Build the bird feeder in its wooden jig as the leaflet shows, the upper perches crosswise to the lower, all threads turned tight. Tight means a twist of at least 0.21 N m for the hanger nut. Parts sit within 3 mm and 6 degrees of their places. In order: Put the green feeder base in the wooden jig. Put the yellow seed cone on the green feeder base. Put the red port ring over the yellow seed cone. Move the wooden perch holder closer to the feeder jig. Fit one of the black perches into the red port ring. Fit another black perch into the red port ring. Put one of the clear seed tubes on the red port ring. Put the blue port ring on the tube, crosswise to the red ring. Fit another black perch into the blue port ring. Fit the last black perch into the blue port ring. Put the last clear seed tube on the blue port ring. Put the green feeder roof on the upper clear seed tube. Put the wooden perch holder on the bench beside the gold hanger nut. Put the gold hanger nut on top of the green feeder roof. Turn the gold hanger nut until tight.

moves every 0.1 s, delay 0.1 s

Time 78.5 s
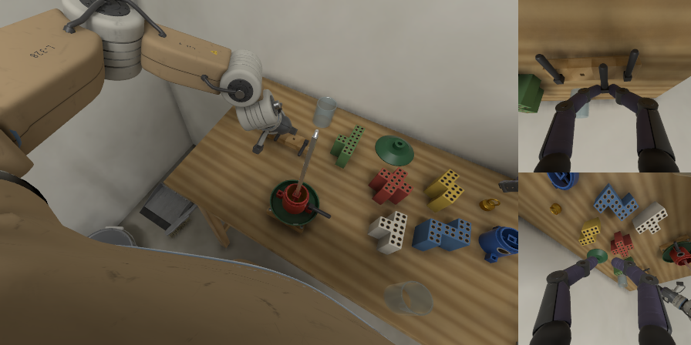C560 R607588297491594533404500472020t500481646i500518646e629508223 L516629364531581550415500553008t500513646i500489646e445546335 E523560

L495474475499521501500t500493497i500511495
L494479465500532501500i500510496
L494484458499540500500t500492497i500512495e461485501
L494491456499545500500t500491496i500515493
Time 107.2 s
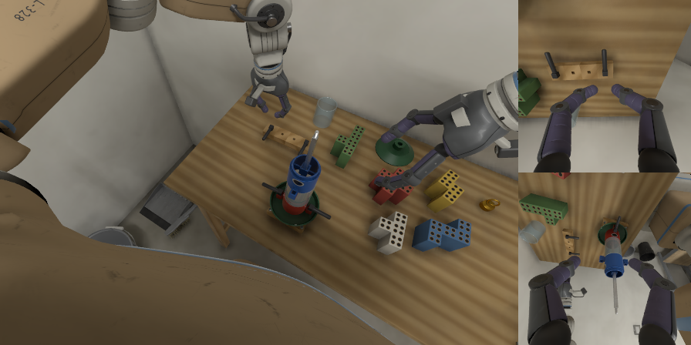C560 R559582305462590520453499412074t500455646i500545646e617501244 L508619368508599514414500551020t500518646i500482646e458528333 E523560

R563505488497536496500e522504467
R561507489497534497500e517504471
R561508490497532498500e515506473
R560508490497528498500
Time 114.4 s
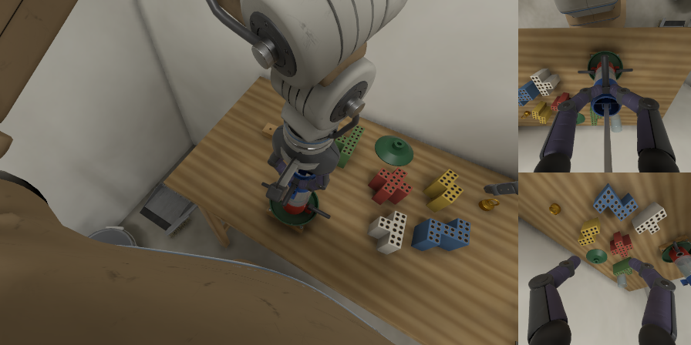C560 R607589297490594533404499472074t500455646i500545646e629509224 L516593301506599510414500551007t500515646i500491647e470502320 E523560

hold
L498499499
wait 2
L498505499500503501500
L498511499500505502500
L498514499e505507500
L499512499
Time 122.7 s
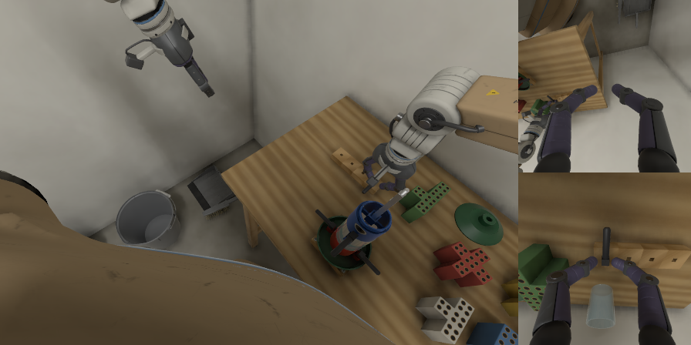C560 R576637324513599510439500579017t500483646i500517646e588538276 L471588358531594515456500590021t500519646i500481646e401512325 E523560

Rt500499500i500496500
Rt500499500i500496500
Rt500503499i500497499
Rt500508497i500492496
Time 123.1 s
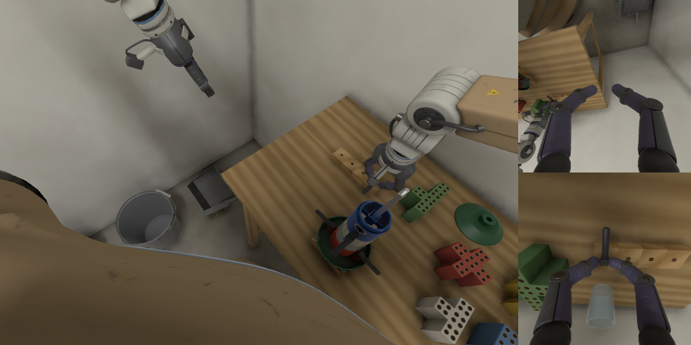C560 R576637324513599510439500579013t500484646i500513647e588538276 L471588358531594515456500590021t500519646i500481646e401512325 E523560

Rt500507498i500493497
Rt500506498i500493497
Rt500506498i500492497
Rt500507497i500490496
R500497498t500508497i500489495
R500490498i500488495
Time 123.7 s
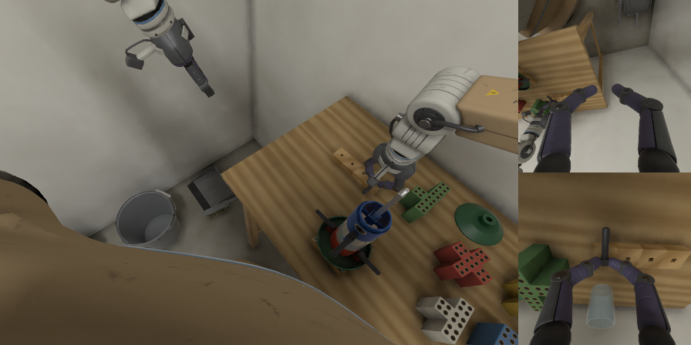C560 R576636324513599510439500579007t500488645i500512645e588538276 L471588358531594515456500590021t500519646i500481646e401512325 E523560

R501482498500499500500t500509496i500486494
R501475497500496500500
R499470495500491501500t500511496i500484493
R496468491499476501500e513471494
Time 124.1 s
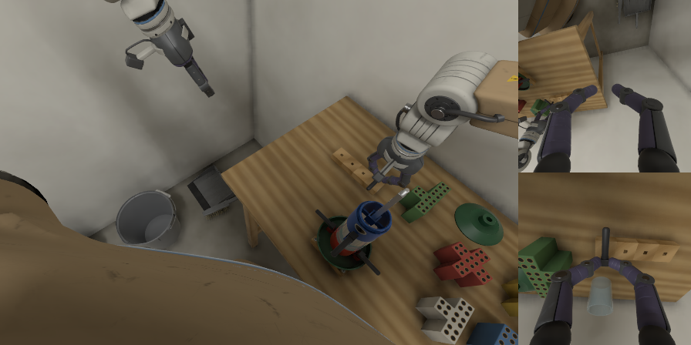C560 R576628323512599511434500575007t500488645i500512645e591532274 L471588358531594515456500590021t500519646i500481646e401512325 E523560

R494467487499461500500t500512495i500482492e517467490
R493470483499452500500t500513494i500480491e517469488
R492473482499449500500e517472486
R492476483499448500500e513475487
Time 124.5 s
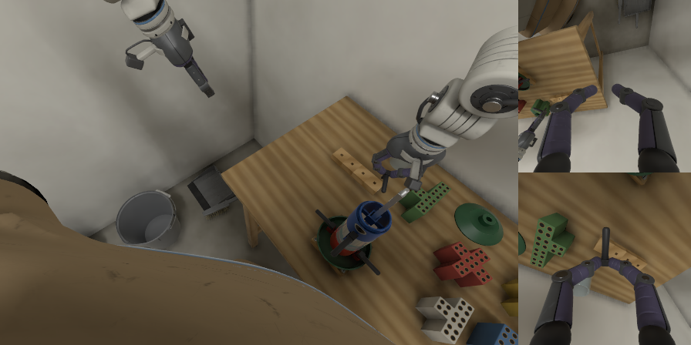C560 R572615318504599515402500522006t500488645i500511646e598518269 L471588358531594515456500590021t500519646i500481646e401512325 E523560

R492479483499447500500e510478488
R492481483499447500500e508480489
R492481483499447500500e504482491
R492482483499447500500e501482492
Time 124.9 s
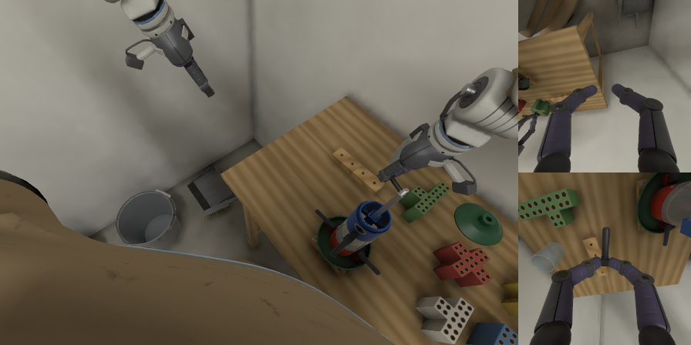C560 R569608311493599513414501450006t500488645i500511646e602509264 L471588358531594515456500590021t500519646i500481646e401512325 E523560

R491482483499446500500
R490483482499446499500
R489483481499445499500
R489483480499447499500
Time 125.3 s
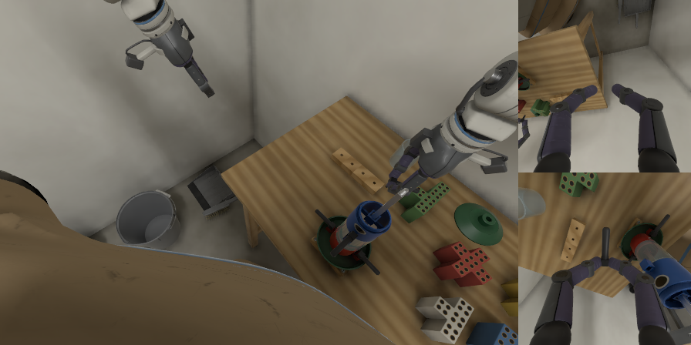C560 R564601304488599504473500404006t500488645i500511646e600502262 L471588358531594515456500590021t500519646i500481646e401512325 E523560

R489483478500447499500e485480496
R487483476500449500500e483479496
R486484475500453500500
R488488478500464500500
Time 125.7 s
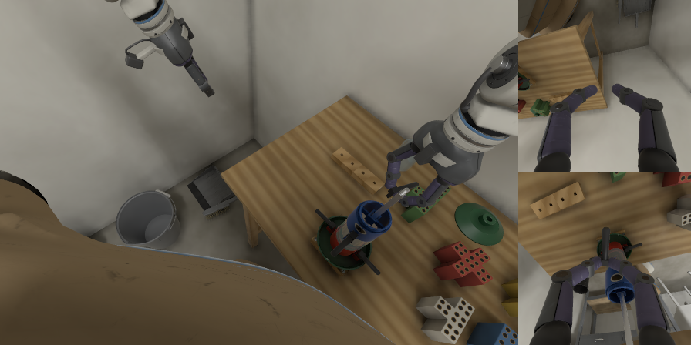C560 R559594295489599495543501410006t500488645i500511646e594493260 L471588358531594515456500590021t500519646i500481646e401512325 E523560

R491493483500476500500
R495497490499489500500
hold
R500499498500500500500
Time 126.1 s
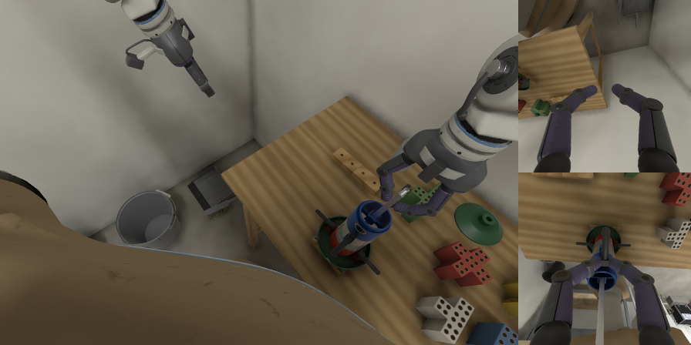C560 R556593291491599493562500421006t500488645i500511646e592490259 L471588358531594515456500590021t500519646i500481646e401512325 E523560

hold
hold
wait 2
R498505499499500499500
R496511499498501498500
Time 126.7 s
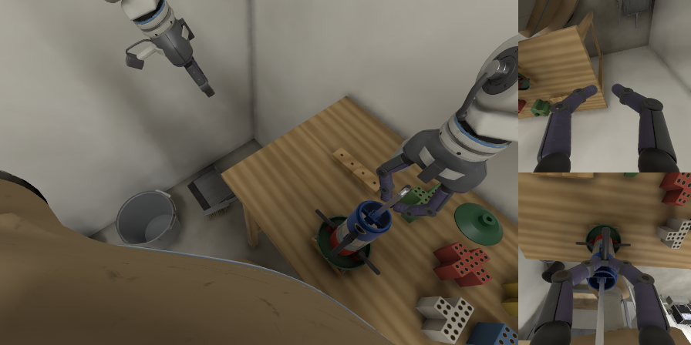C560 R556593291491599493562500421006t500488645i500511646e592491260 L471588358531594515456500590021t500519646i500481646e401512325 E523560

R497513499
R499512499
R501511498
R501509498
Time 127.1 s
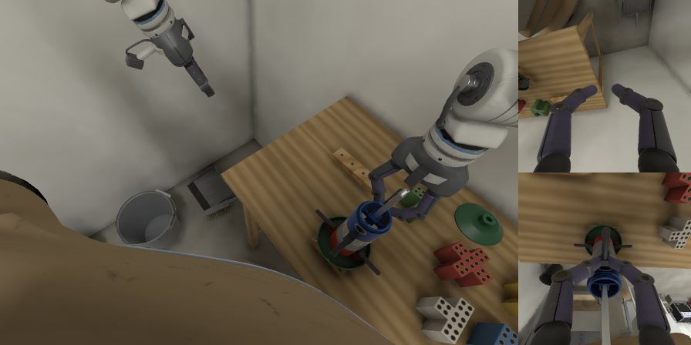C560 R555598291493599491561497421006t500488645i500511646e590495263 L471588358531594515456500590021t500519646i500481646e402512325 E523560

hold
hold
hold
Rt500510496i500485493
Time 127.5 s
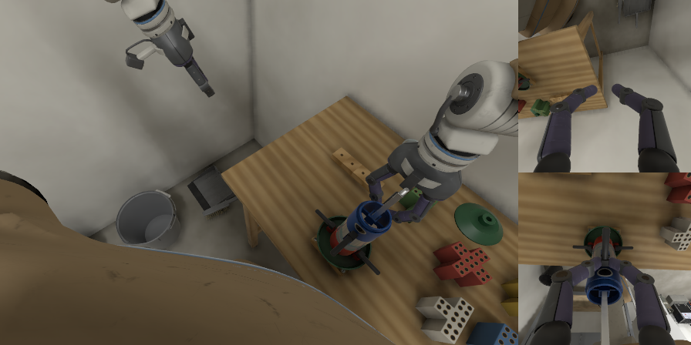C560 R555600291492599491561497421006t500489645i500512646e590495264 L471588358531594515456500590021t500519646i500481646e401512325 E523560

Rt500503499i500495498
Rt500499500i500501500
Rt500497500i500503500
Rt500496500i500504500
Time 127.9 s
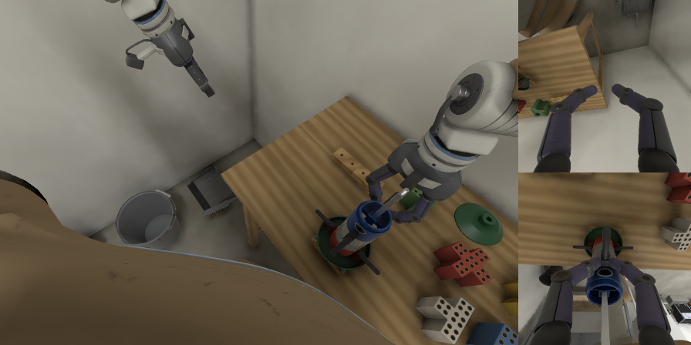C560 R555600291492599491561497421010t500487645i500514646e590495264 L471588358531594515456500590021t500519646i500481646e401512325 E523560

Ri500503500
Rt500497500
Rt500497500i500502500
R501498499
R501491499t500498501i500502501
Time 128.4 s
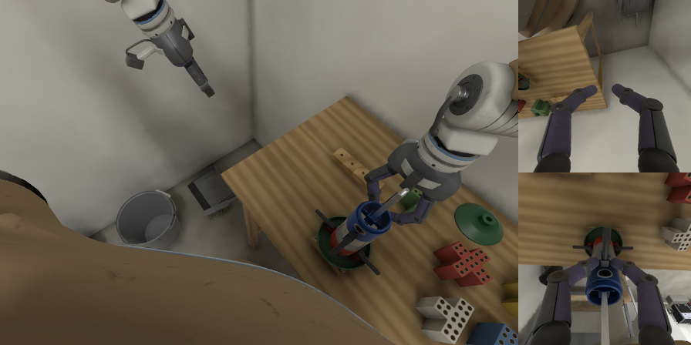C560 R555600291492599491561497421018t500482645i500517646e590495264 L471588358531594515456500590021t500519646i500481646e401512325 E523560

R502483500
R503473501
R506469504499502500500t500494500i500506500
R514473510499506501500t500482500i500518500
